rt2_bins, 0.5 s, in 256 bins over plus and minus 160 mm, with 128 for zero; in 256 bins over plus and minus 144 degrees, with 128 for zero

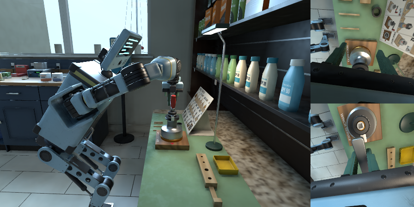R 539 -61 274, 0 7 -100, 100 1 1, 22. L 548 167 273, 0 -1 -100, 98 -18 1, 74. Base. Camera 480 -1055 559, -3 96 -28, 100 4 1

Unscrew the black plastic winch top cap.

0 103 52 93 129 128 128 252 129 60 127 128 128 128 83 128 128 128
